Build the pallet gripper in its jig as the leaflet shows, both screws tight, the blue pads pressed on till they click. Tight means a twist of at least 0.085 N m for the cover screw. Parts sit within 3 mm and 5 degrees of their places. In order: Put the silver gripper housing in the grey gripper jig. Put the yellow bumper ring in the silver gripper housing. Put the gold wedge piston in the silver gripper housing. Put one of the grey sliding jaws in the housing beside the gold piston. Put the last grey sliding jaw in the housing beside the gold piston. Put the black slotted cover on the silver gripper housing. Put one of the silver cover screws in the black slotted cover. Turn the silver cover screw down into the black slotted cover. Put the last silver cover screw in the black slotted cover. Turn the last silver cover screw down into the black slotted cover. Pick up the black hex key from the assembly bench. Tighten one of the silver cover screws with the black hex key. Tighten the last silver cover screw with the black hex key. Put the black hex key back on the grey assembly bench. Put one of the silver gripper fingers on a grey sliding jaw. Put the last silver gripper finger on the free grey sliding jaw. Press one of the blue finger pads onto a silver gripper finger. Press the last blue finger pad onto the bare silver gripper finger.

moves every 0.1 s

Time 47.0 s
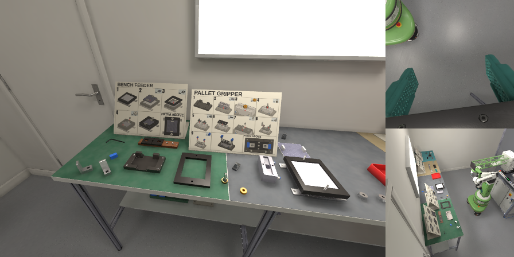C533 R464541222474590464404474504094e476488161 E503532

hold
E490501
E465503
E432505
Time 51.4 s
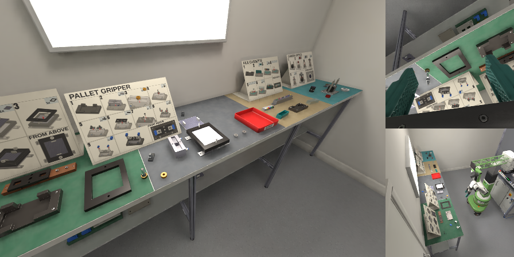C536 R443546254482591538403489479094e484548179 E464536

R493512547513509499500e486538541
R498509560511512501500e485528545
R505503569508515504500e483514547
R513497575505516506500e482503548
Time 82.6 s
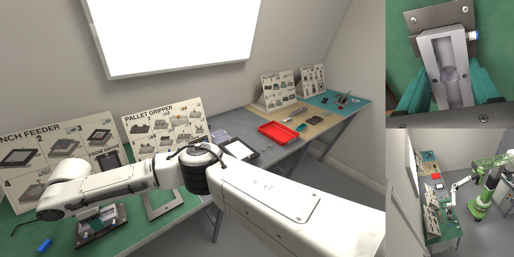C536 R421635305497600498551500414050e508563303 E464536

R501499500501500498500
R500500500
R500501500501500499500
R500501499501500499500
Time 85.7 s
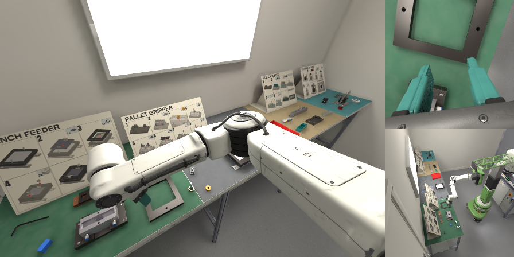C536 R461621318512597519584500445048e537550321 E464536

R552499518508482495500e545489510
R551498518508482495500e547486508
R551498517508483496500e547486505
R551498518508483497500e550486502
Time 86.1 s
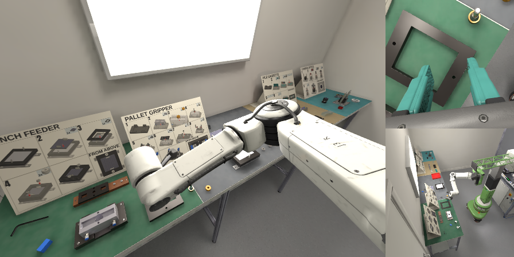C536 R482620326511593534595500469048e557545324 E464536

R551498518508483498500e553483499
R551499517508483498500
R550498517509483499500
R549500517509483499500
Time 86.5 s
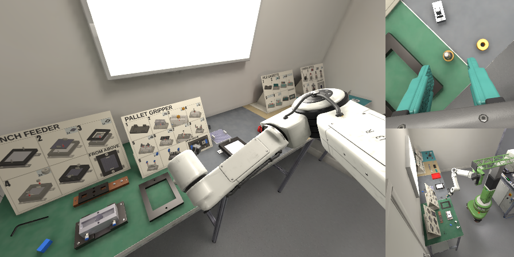C536 R504619333503588547600500494048e580538323 E464536

R545508515508484500500
R538517513506486500500
R524525508504492500500
R510528503502497500500e512525492
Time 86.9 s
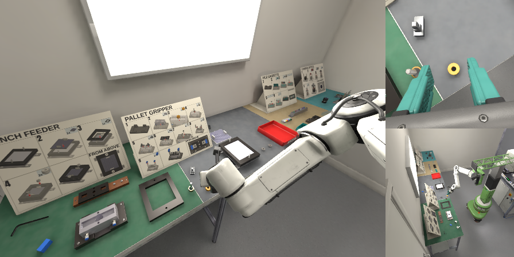C536 R519626339493583555599499513048e598538316 E464536

R501524500e507530493
R500516500e505526493
R500508500e503513496
hold
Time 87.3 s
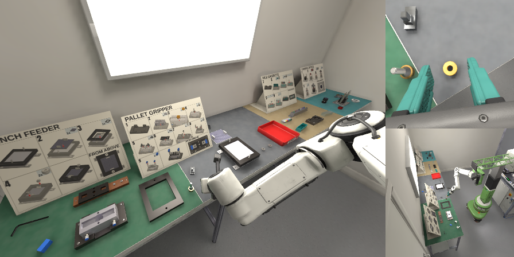C536 R520634339493583555599499513048e600548314 E464536

hold
hold
R498508507
R496516513
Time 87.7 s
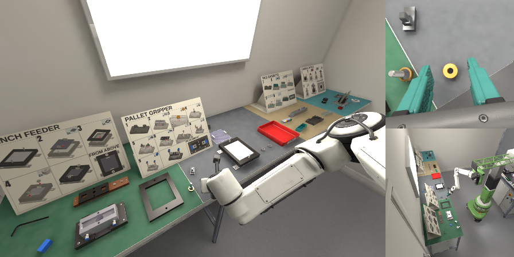C536 R519636341493583555599499513048e600549314 E464536

R497519511e498515498
R499515505e501518495
R500508501
hold
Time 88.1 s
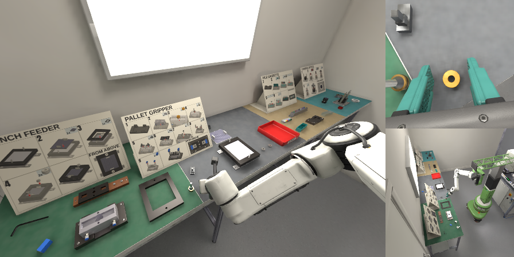C536 R519641343493583555599499513048e599555313 E464536

hold
R500500500500499500460
R500500500500499500460
R500499500500500500460
hold
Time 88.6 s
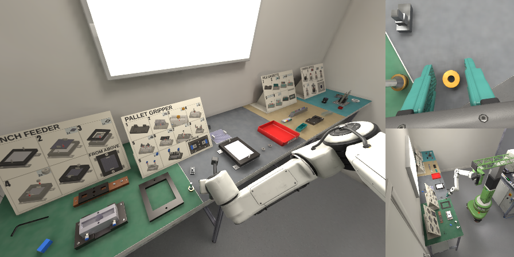C536 R519641343493583555599499514037e599554313 E464536

R500499500500500500460
R500500500
hold
hold
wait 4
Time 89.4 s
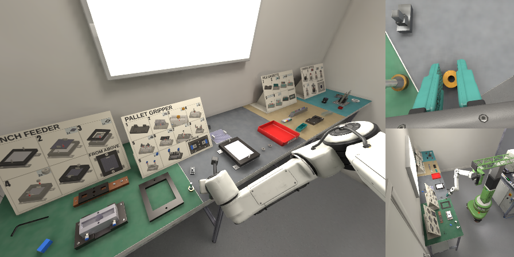C536 R519641343493583555599499514022e599554313 E464536

R500486500
R500472500
R498459500
R494456498
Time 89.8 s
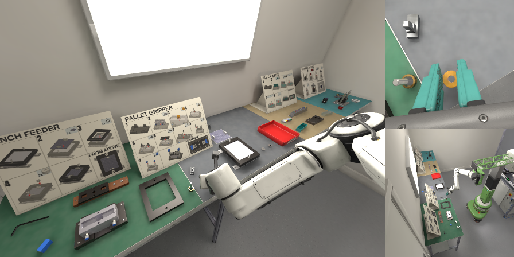C536 R518631343492583555599500514022e600547314 E464536

R482461493500498500500
R468471489500496500500
R457484485500495500500
R451494483500495500500
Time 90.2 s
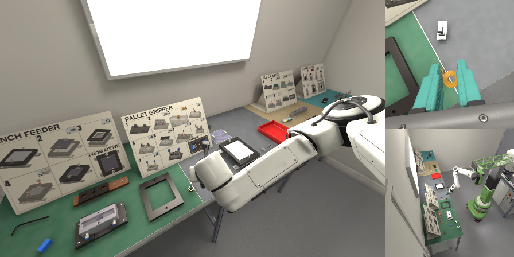C536 R506618339490583555598500519022e592541319 E464536

R448500482500494500500
R447500482500494500500
R447500481500494500500
R447500481500494500500
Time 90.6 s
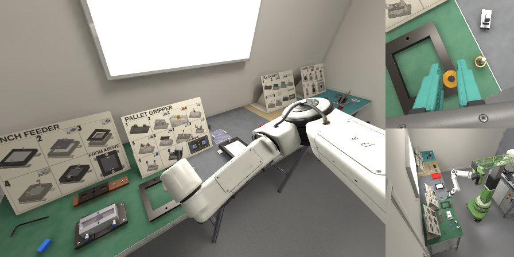C536 R484618331485583554596499527022e571545324 E464536

R447500481500494500500
R447499481500494501500
R447499481500494501500
R448500481500494500500
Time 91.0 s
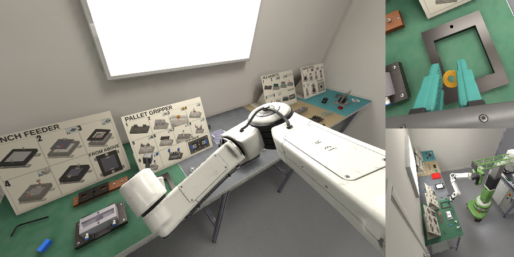C536 R462618323481583552594500535022e549548323 E464536

R447500482500494500500e452500492
R447500482500494501500
R447499481500493501500
R448500481500493500500
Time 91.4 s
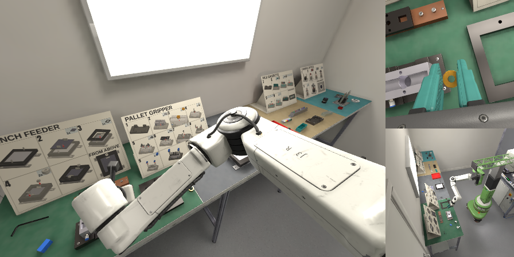C536 R439619315476583550590500543022e529549319 E464536

R450500482500494500500
R455502483500495501500
R468510488500496501500
R483519494
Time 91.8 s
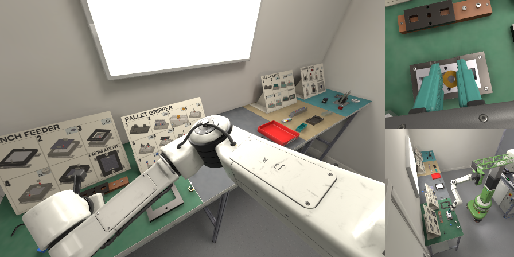C536 R421621308472583548587500550022e513551311 E464536

R495521498e493509494
R499516499
R500508501
hold
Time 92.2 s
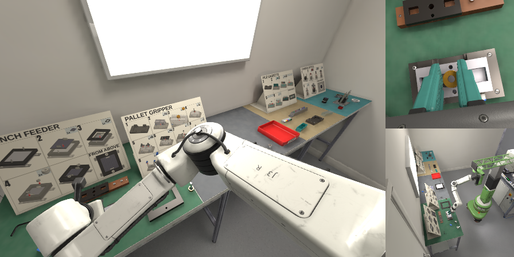C536 R419627307472583548586500550022e512554309 E464536

hold
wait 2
R501501500
R501503499
R501505499
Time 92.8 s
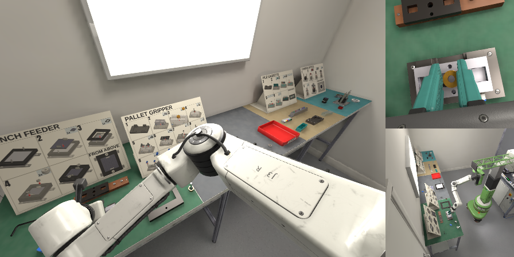C536 R419628307472583548586500551022e512554309 E464536

R500504500
R500502500
hold
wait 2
R500503500
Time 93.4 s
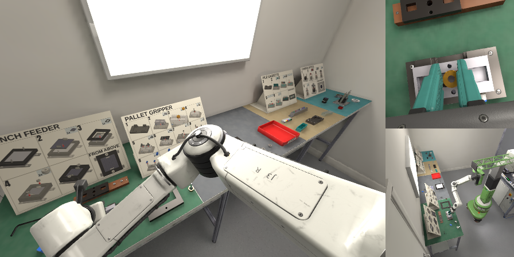C536 R419629307472583548586500551022e512555309 E464536

R500506500
R500505500
hold
hold
R501500499500500500515
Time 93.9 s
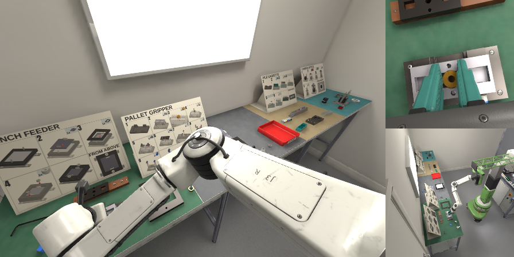C536 R419631307472583548586500550022e511556308 E464536

R501500500500500500511
R500500500
hold
hold
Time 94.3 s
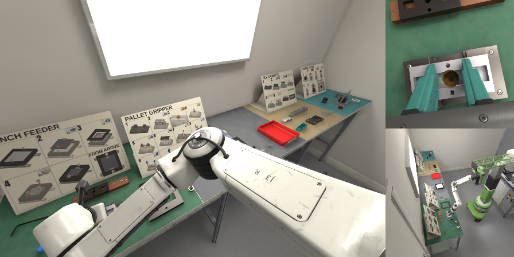C536 R419631307472583548586500550033e512556308 E464536

hold
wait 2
R501485500
R503472501500500500507
R515469506501500500500
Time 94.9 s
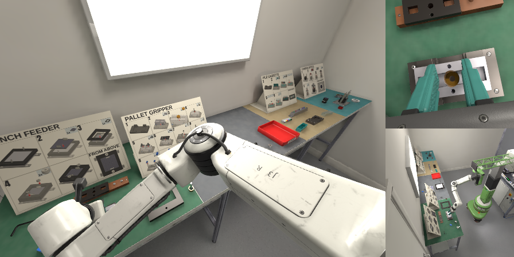C536 R420625307472583548586500551033e512553310 E464536

R529477511
R541486515
R549495518e547491521
R553500519501500500500e552493519
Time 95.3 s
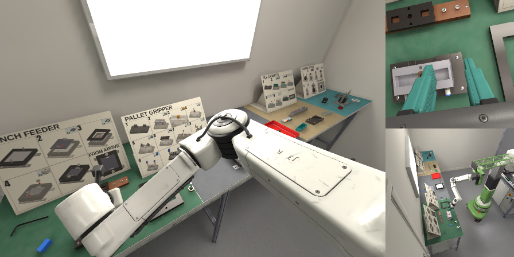C536 R436619313472583549586500551040e528548318 E464536

R554500520e552495515
R554500519e554495512
R554499519e555493509
R554500519500500501500e556493505
